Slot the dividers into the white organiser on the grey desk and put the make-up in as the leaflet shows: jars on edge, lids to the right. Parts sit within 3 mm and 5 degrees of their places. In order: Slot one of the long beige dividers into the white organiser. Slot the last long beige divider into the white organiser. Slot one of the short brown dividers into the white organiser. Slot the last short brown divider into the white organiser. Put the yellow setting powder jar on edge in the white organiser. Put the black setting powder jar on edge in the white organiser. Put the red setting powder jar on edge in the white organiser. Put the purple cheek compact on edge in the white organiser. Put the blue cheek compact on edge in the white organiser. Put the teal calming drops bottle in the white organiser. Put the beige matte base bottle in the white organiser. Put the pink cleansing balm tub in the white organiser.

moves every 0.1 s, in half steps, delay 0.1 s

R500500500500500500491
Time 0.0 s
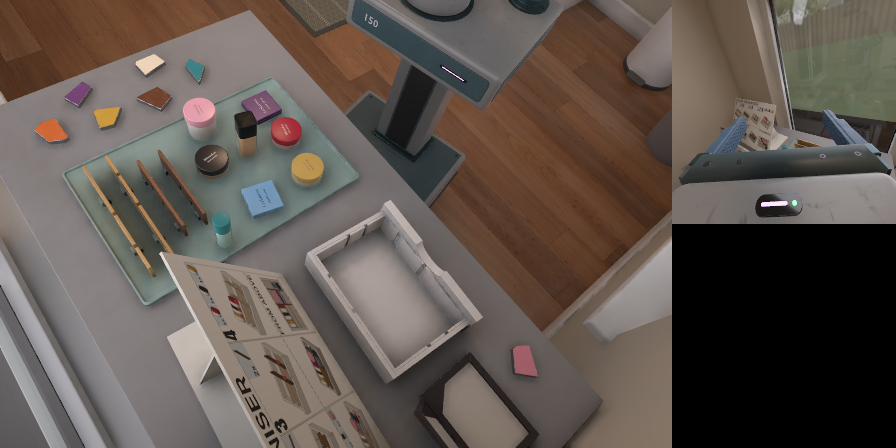C562 R487575401468507405406510532110e574514462

R496506496508500501500
R494516490520500501488
R490524485528498502500
R487530482534498502489
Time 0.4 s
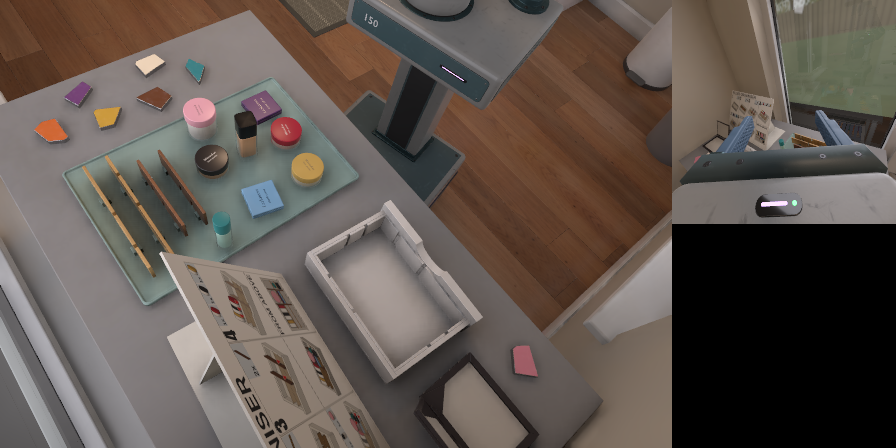C562 R486577399469516406406506533089e575514462

R484532482537498502500
R485530484537500502488
R485530484538500501500
R485530484538498501489
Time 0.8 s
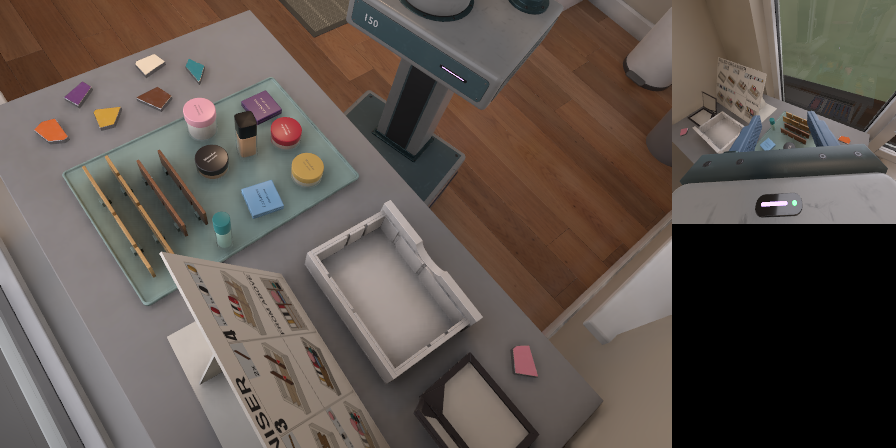C562 R483584396470540414405496531066e575514461

R485532484537498502500
R487532485537500502488
R487528485537500502500
R487528485537498502488
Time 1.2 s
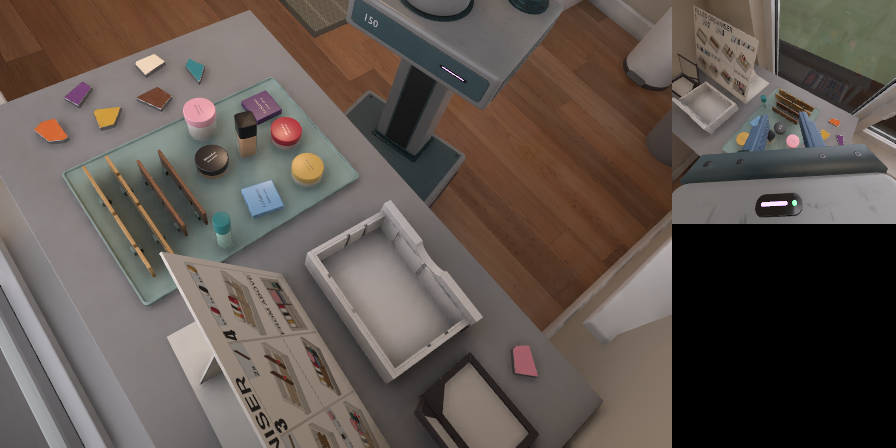C562 R480591392470563428405486527043e573514460

R484530485535498501500
R483530483537500502495
R480536478535496504500
R476542470534492505500
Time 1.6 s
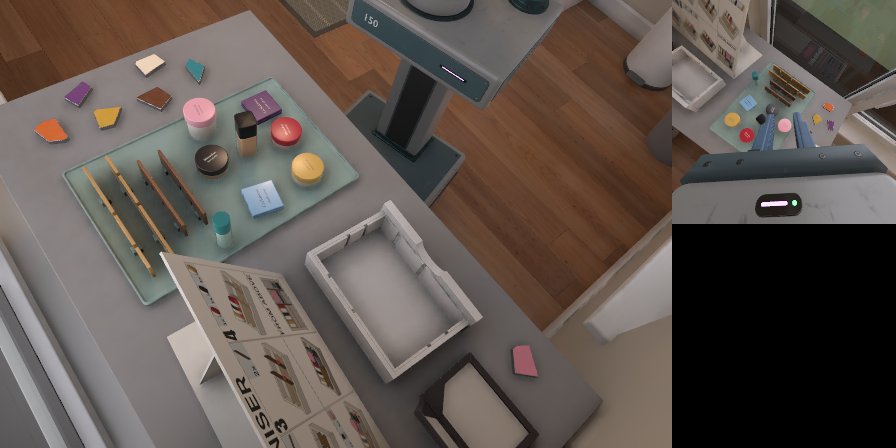C562 R476598388470579447405478521026e567514457

R468552461531486508500
R462560454529482509500
R462566448528480510500
R460568445528478510500
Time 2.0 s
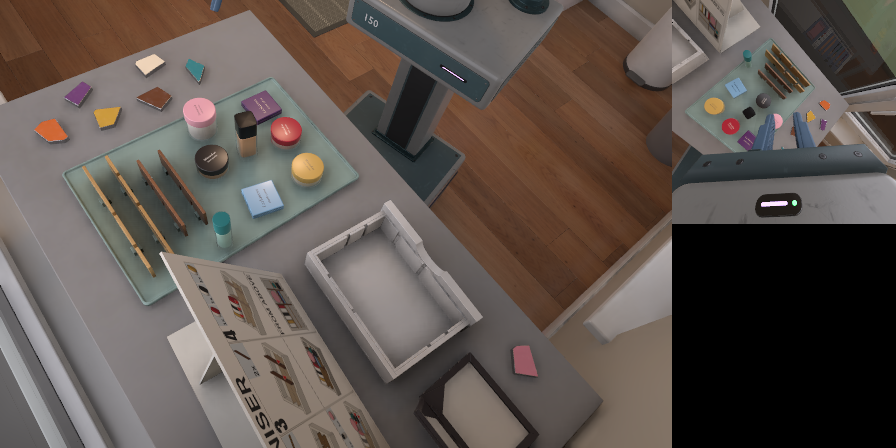C562 R469610380471588463405470504026e551517451

R458570441522476510500
R456572438511472506500
R456572438505470503500
R457572439503470503500
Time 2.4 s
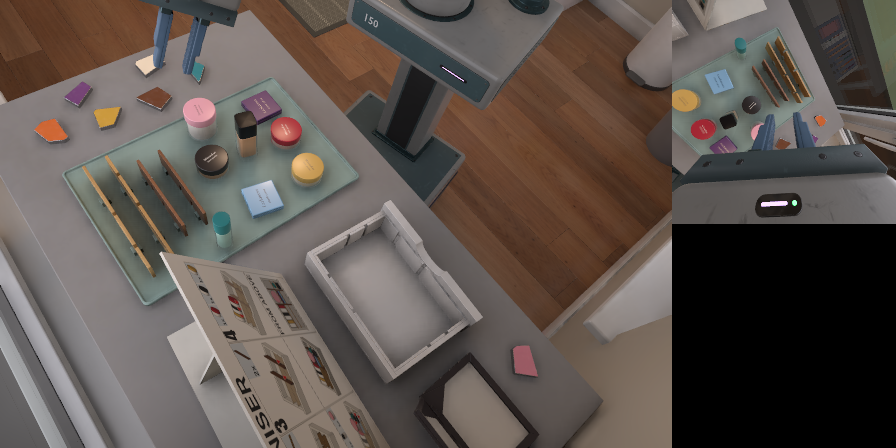C562 R460625366473591469408466481026e533525438

R461570438503472497500
R464566444509474489500
R468562451513474481500
R473556454513476478500
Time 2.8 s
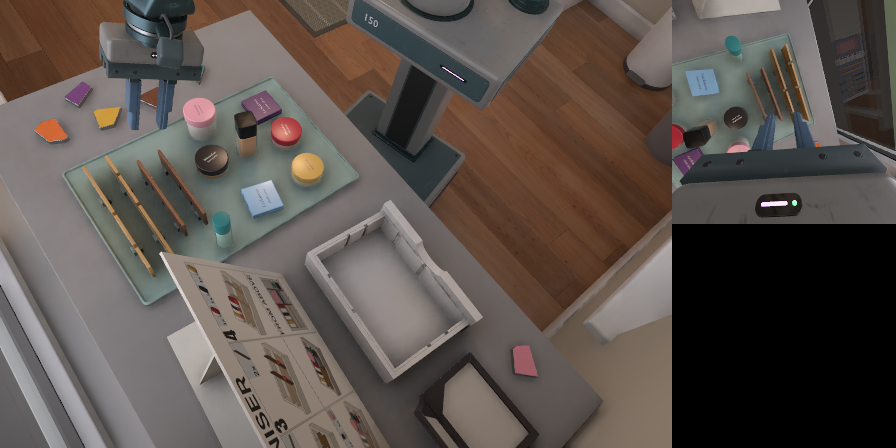C562 R452640353484594470412473460026e515538429

R476552457514478477500e432598459
R477552459516476478500
R480546465514480480500
R483534472510484484500
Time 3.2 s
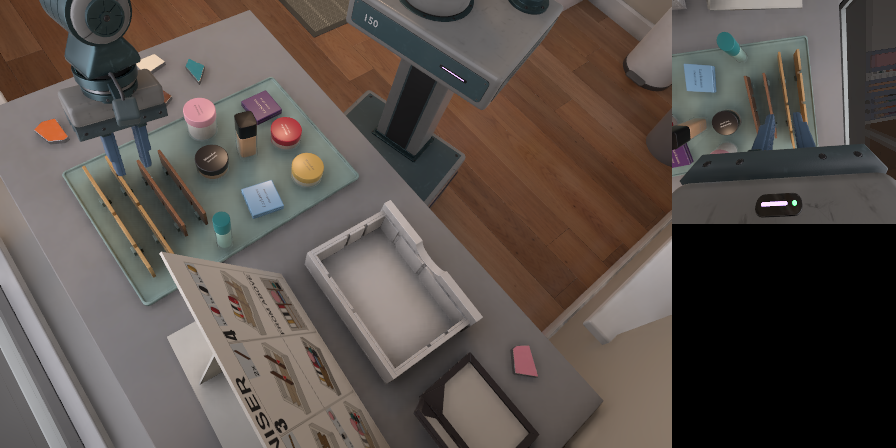C562 R447652344506598480418493443026e500560419

R491520484505490490500
hold
hold
hold
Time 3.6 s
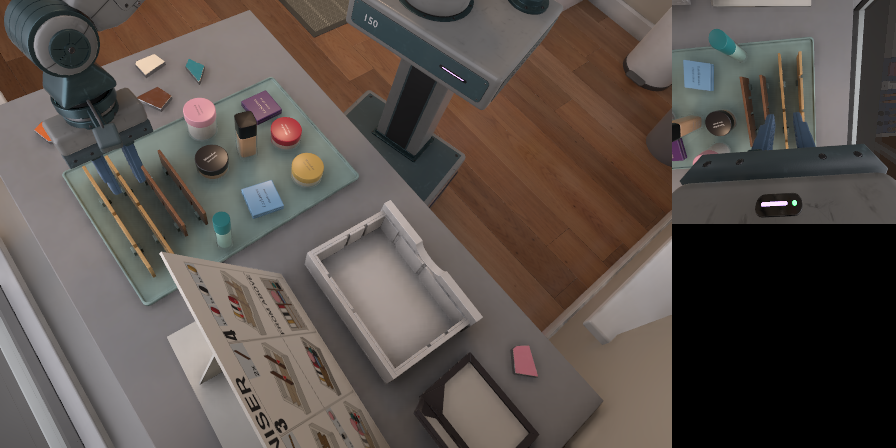C562 R445656341513598484421500438026e496574412

R499504499
R500524500
R501546501
R500554500501502501500
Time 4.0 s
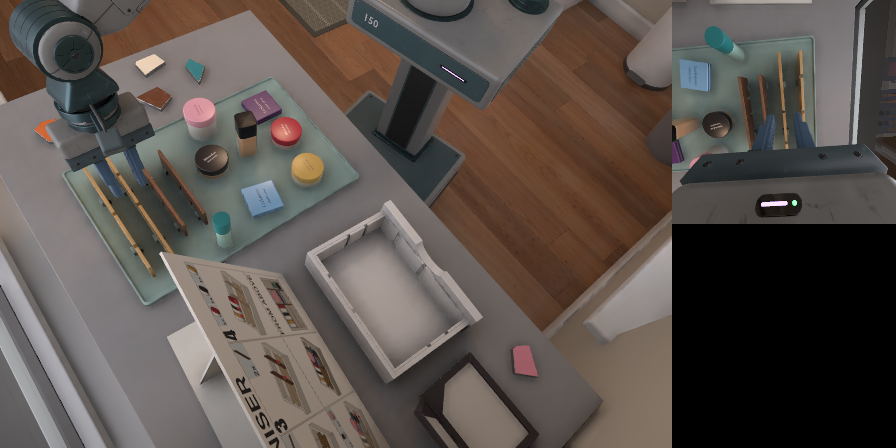C562 R445659341513598484421500438026e496574412

R500552500
R501546499
R501538501
R500534500
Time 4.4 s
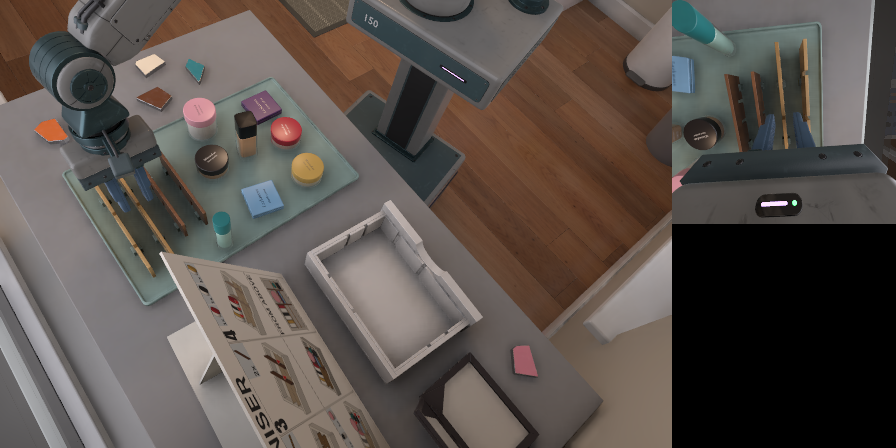C562 R446670341512598484421500439026e495579411

R500530500
R500520500
R500506500
hold
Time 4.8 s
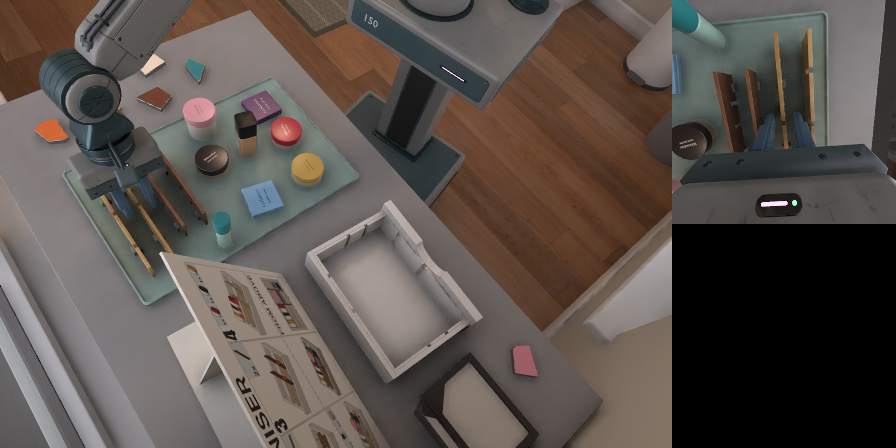C562 R446675341512598484421500439026e494583410

R500498500500500500474
R500500500
hold
hold
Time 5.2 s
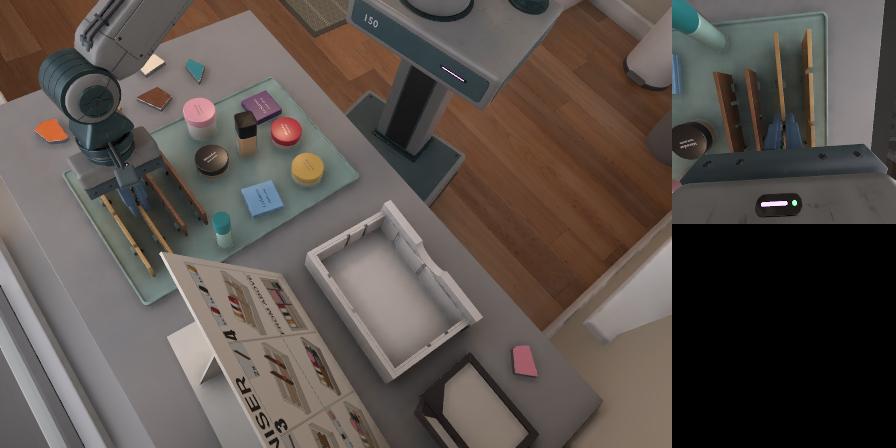C562 R446675341512598484421500439004e494583410

hold
hold
R500468500
R503438500499500501500
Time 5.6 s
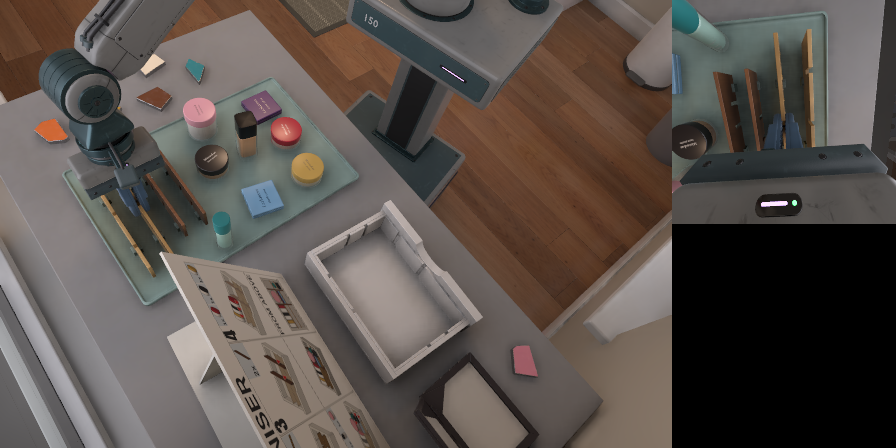C562 R446675341513598484421500439004e494583410

R518422503495502507500e518424524
R535422504493506514500e532396533
R551418503492510521500
R565418504487510525500
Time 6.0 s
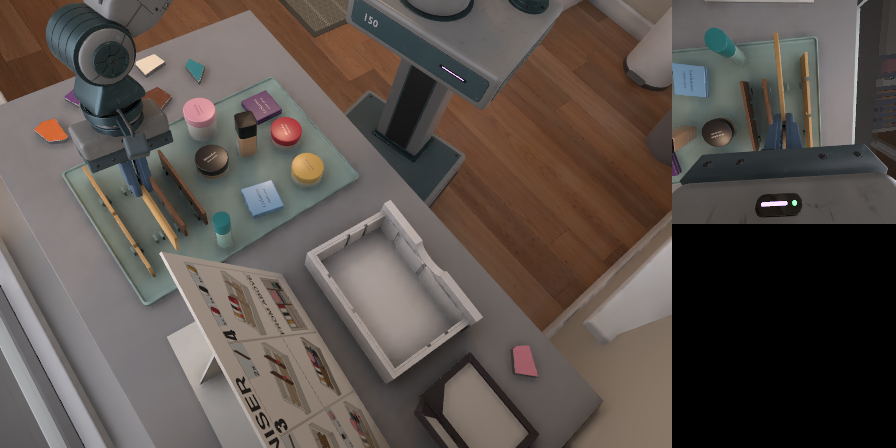C562 R450658342504598480419492442004e498567414

R571420504486510526500
R569420506486512526500
R576428502489510523500
R585440494489508521500
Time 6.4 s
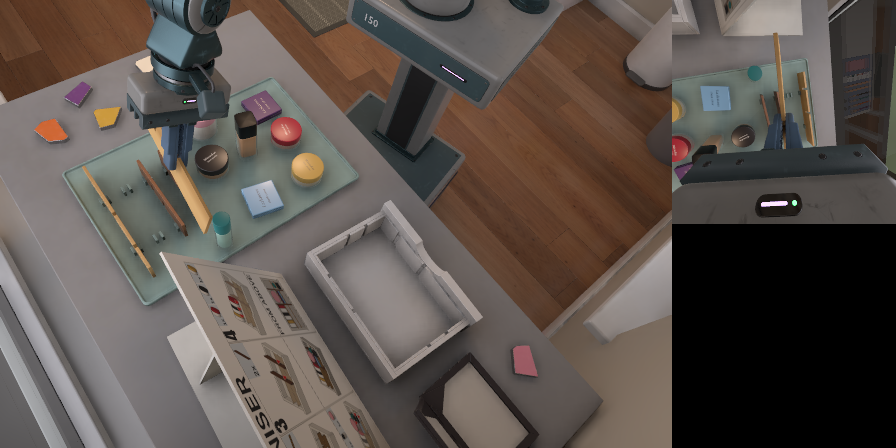C562 R465641343483594470419469451004e517541421

R596462485491504511500
R602480479496498501500
R605494477498496494500
R609498473499494493500e537486499
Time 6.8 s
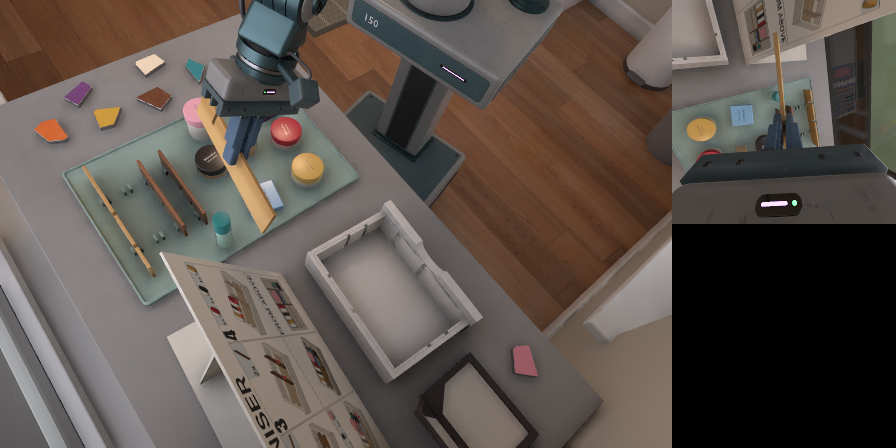C562 R486633339476591466420462454004e535529422

R611500471501494492500
R608502471501494489500
R607506470501492486500
R607514470504492486500
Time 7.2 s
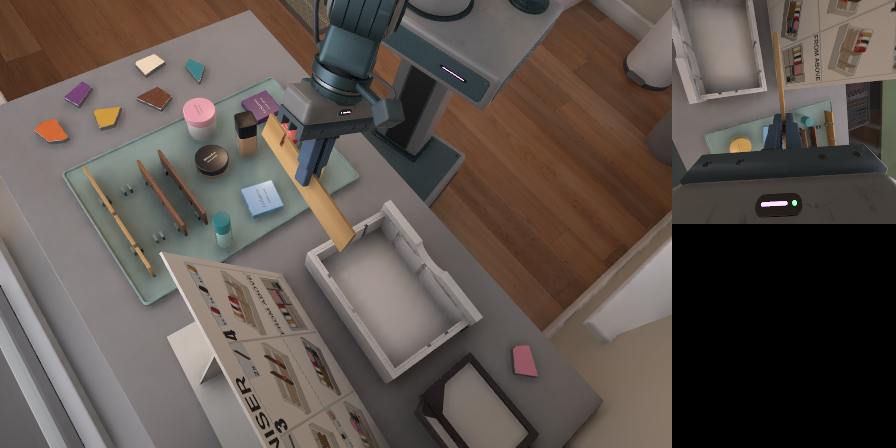C562 R510633333484592464420467450004e543527421

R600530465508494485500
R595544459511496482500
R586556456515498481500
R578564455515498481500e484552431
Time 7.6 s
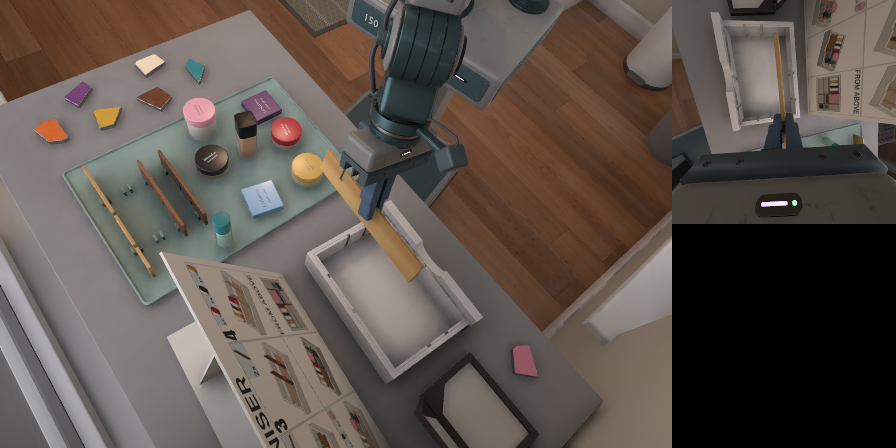C562 R532641325497596471418481446004e546530414

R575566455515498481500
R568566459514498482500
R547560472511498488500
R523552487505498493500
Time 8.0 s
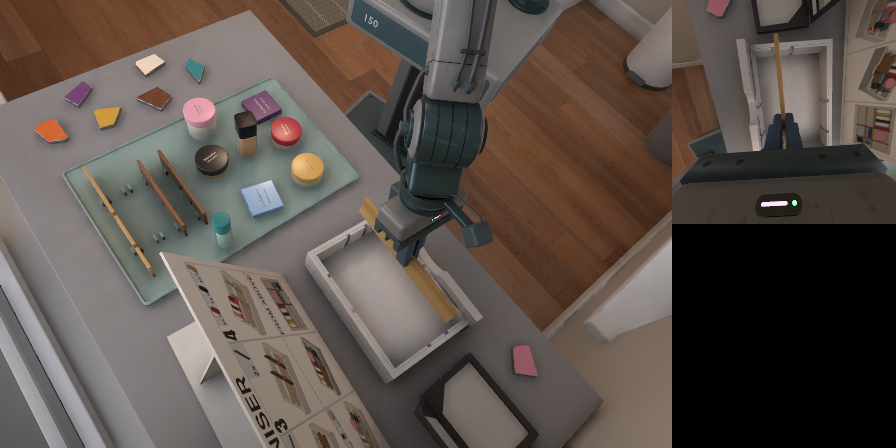C562 R547655316510598482418498443004e544542398

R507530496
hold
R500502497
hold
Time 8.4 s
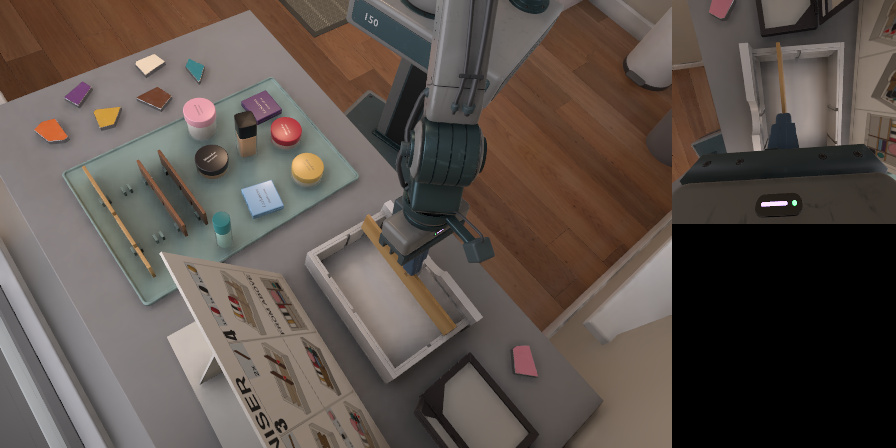C562 R549658315511598483418499443000e544546394

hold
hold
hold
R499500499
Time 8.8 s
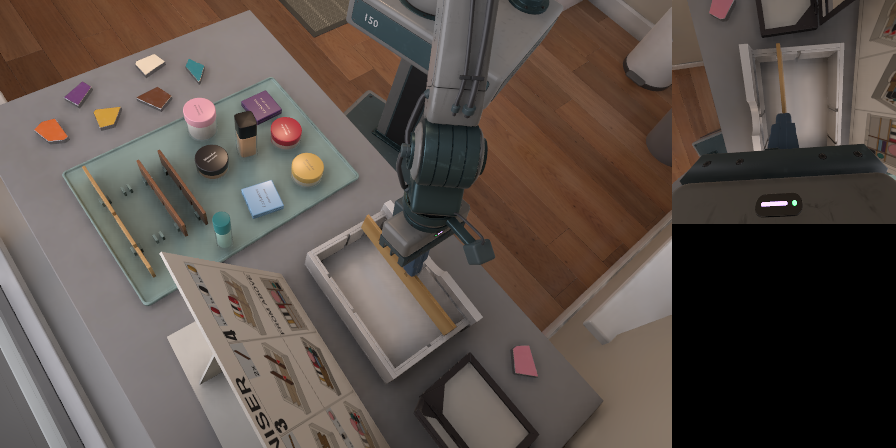C562 R549658315511598483418500443000e544546394

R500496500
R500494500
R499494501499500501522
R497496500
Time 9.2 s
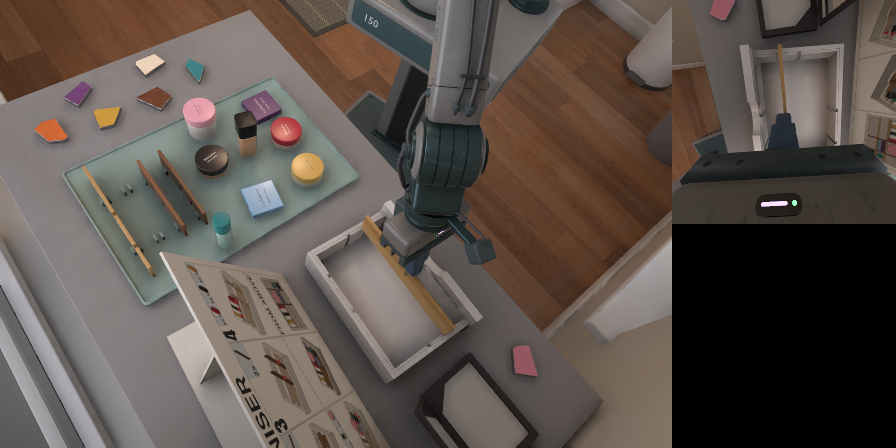C562 R549658315511598483418500443000e544546395

hold
R500498500
hold
hold
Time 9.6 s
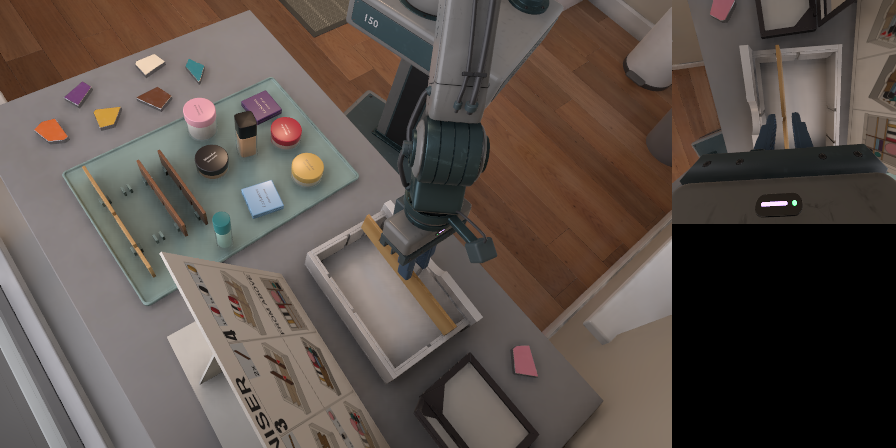C562 R549657315511598483418499443022e544546395

hold
hold
hold
R511522509500500500491
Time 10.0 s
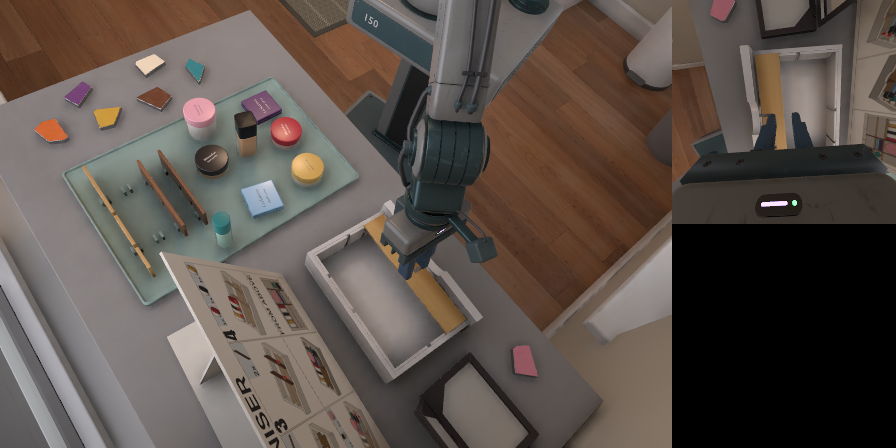C562 R549657315511598483418499443022e544545395

R522542518500500500490
R520546517
R512534511
R505520506
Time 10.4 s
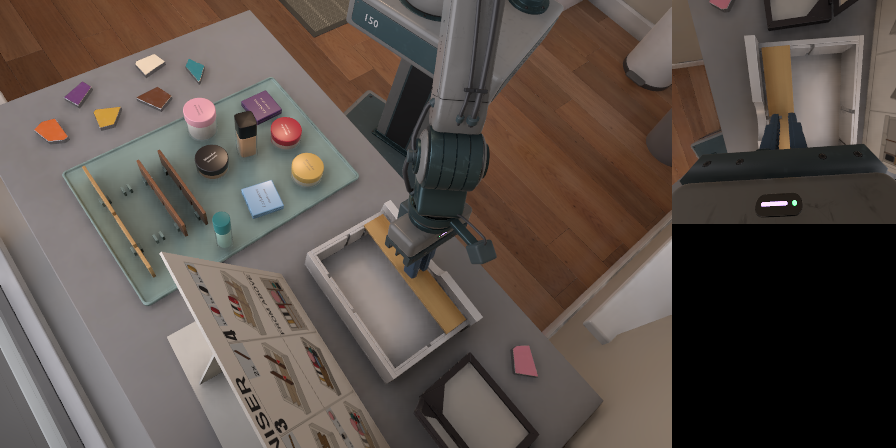C562 R552665317511598483418499443012e545547393

hold
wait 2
R500502500
R501506499
R501510499
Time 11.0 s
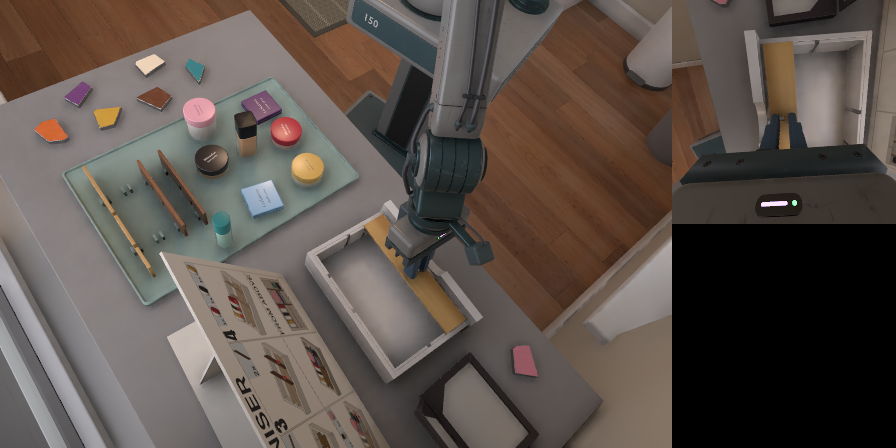C562 R553667318511598483418499443012e546548392

R500500500
hold
hold
hold
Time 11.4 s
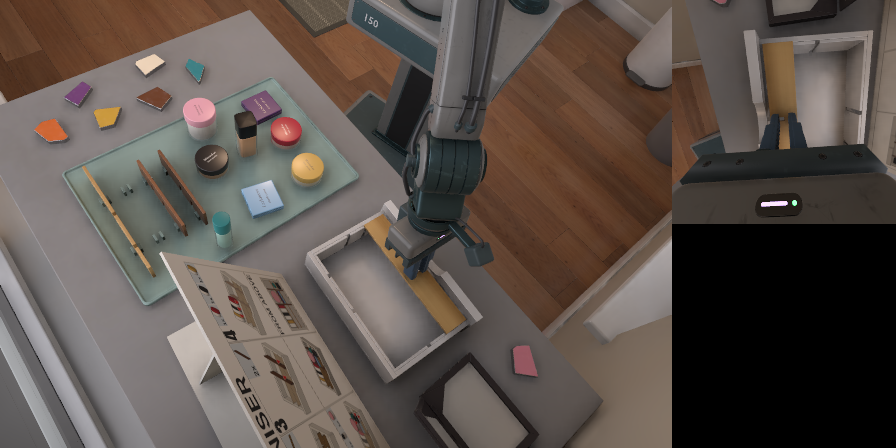C562 R553667318511598483418499443012e546548392

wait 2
R499500499
R495502497
R488502492
R482502489
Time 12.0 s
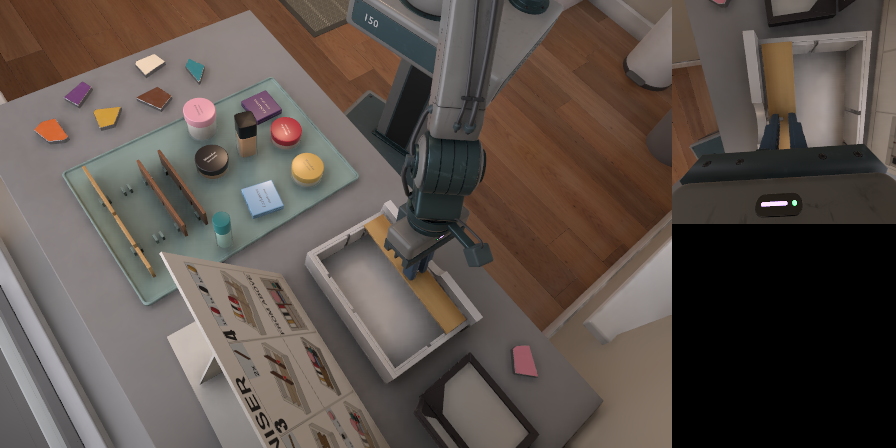C562 R552667317511598483418499443012e545548392

R480502486
R477502486
R475502484
R475502484
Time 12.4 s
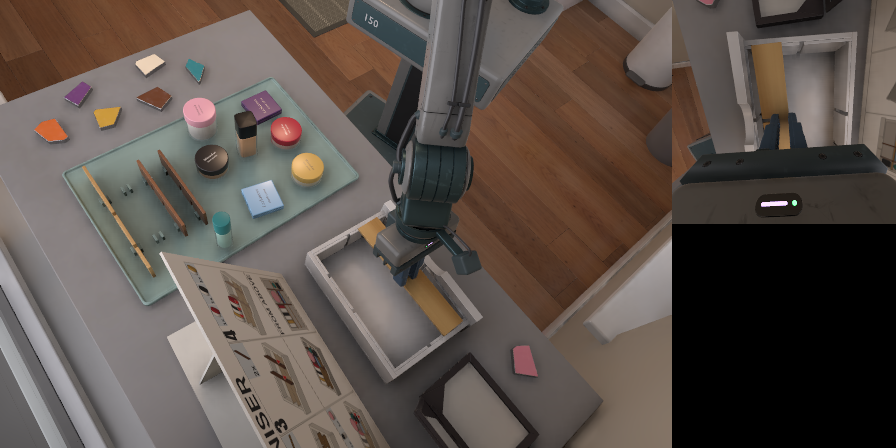C562 R548667315511598483418499443012e543550391

R478502484
R481502487
R485502489
R489502494
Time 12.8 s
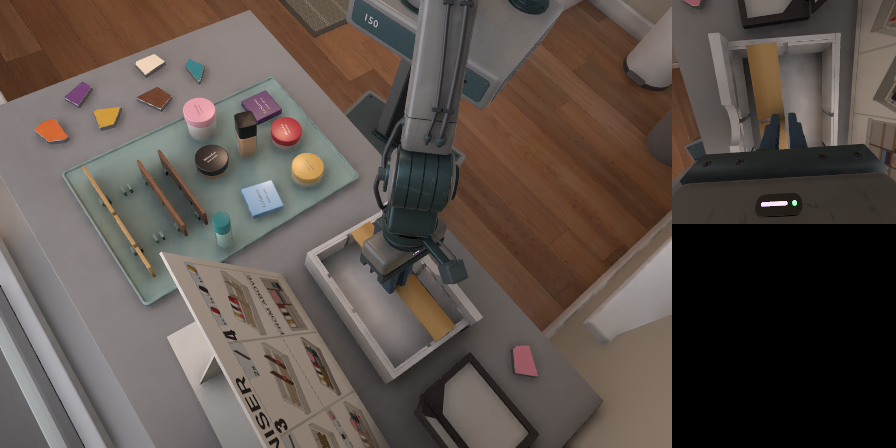C562 R544667312511598483418499443012e541553390

R493500495
hold
hold
hold
R500490500
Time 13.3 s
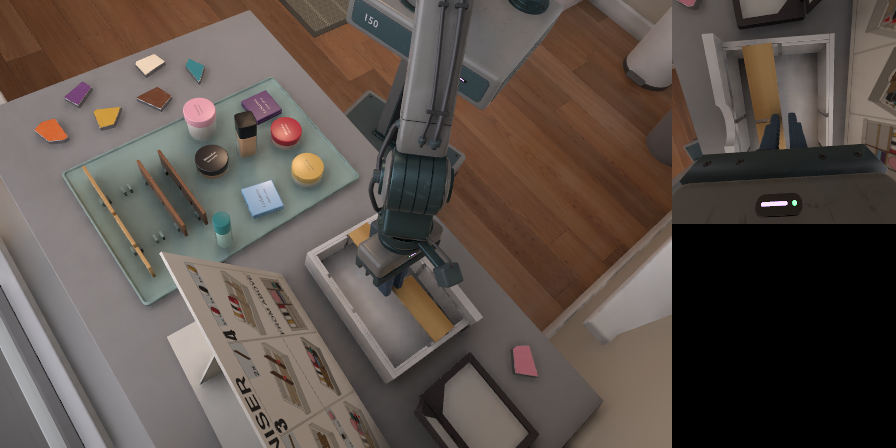C562 R542667311511598483418499443012e541553389

R500478500
R501472501
R501476501500496500507
R500488500497478503500
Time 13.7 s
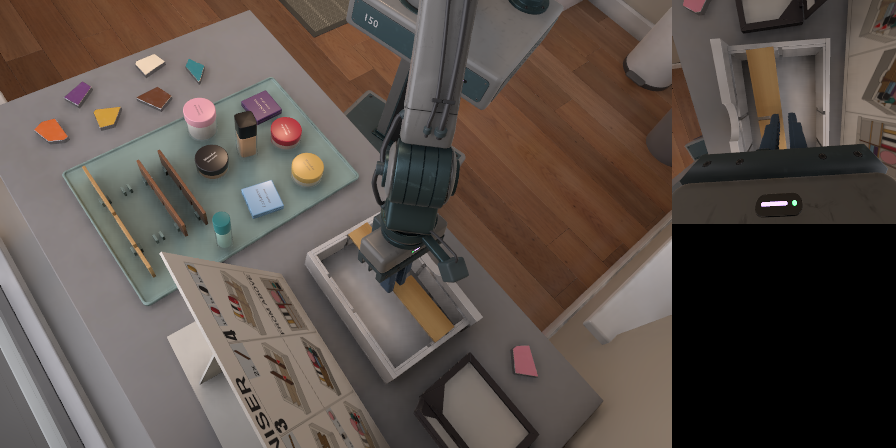C562 R543663311511598483418499442012e541551391

R499496499495456507509
R499500501493432514500e471508507
R500500500490414516507
R500500500489404518500
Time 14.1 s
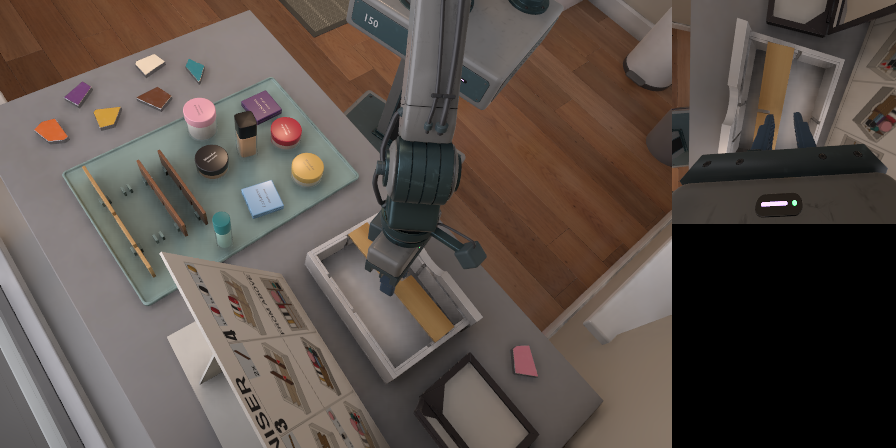C562 R543662311511598483447491415034e538552392

R500500500489398518507
R501500501489394521500
R499500501489394521508e464518508
R500502500489394521500
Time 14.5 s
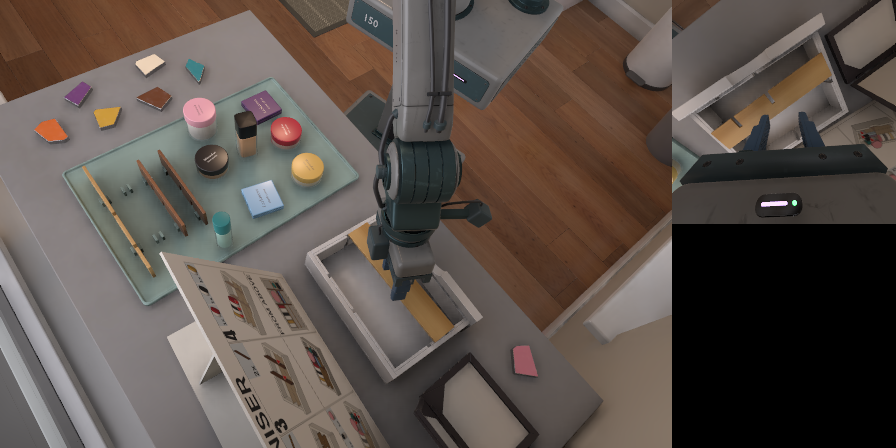C562 R543661311511598483523481405049e531554394

R497502500490396519507
R500500500490396519500
R500500500487394519500e463524509
R500500500487394519500
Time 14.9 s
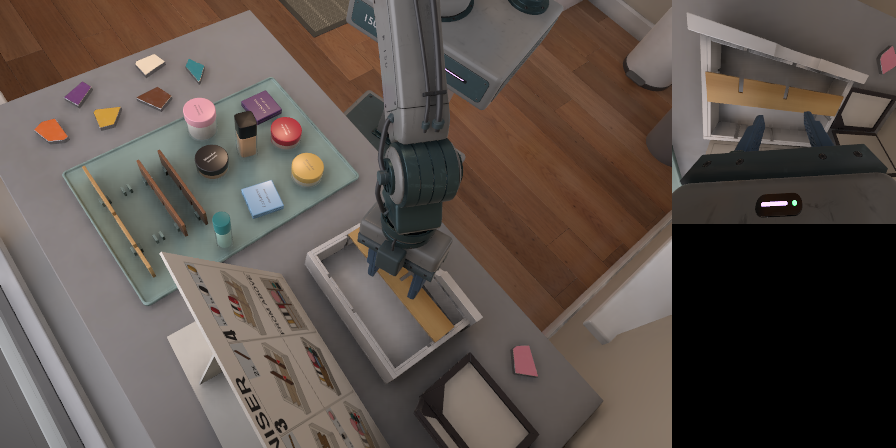C562 R542662311511598484586482453056e524558395

R499500501489396521500
R501500501490402519500
R501500501490412516500e471524504
R499502501492428512500
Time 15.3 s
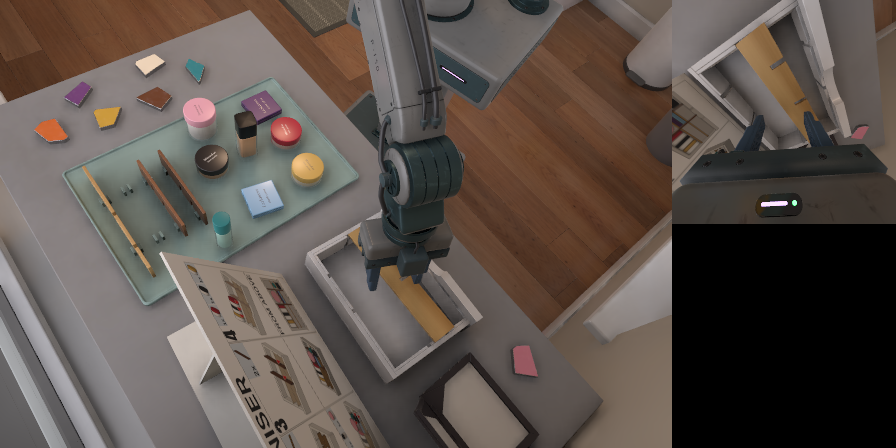C562 R543662311511598483596494527056e517563397

R501502501495446510500
R511506506497468505500
R518510514499486501500
R519512518500494500500
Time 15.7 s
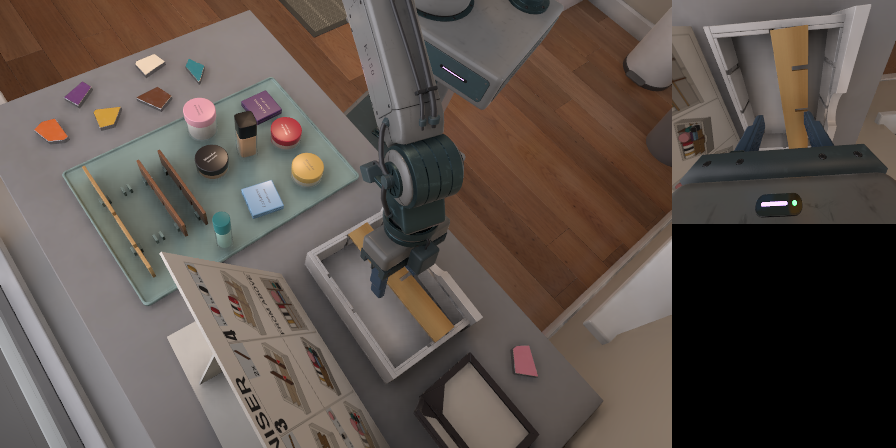C562 R544663312511598483581501558056e513567397

R517512517
R511508509
R505502503501500499500
hold
